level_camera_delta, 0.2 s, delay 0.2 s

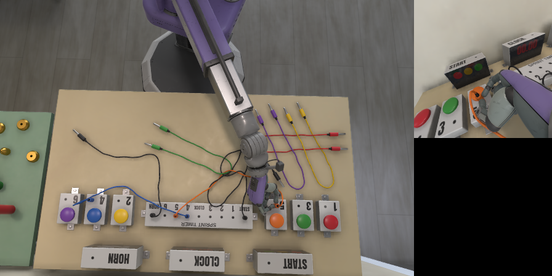R 225 1046 20, 69 61 -38, -56 13 -82, 0, tips 17 37 105, 20 57 104, 7 32 70, -8 29 64, -17 31 56. Base. Camera 1120, 0 97 23, 100 0 0

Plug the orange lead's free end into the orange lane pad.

R500503500500500500501t502514491i501488492m500500500r499500499l500500501
